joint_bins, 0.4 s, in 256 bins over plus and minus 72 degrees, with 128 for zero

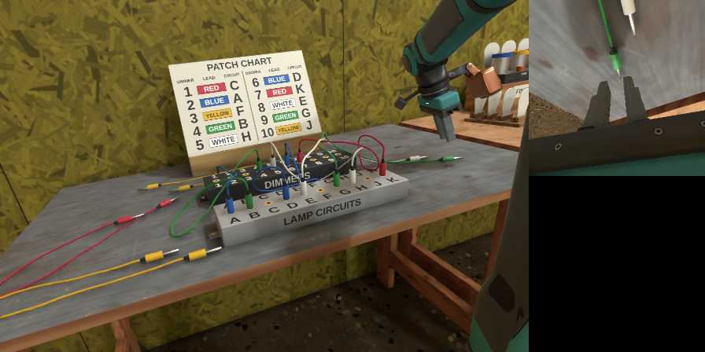R joints 45 -4 112 -21 69 84, 403 -446 76, -19 -29 -94, 85 -52 -1, 18. Camera 4 355 312, 81 -46 -36, -53 -84 -11

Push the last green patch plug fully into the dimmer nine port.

124 128 131 116 125 138 56
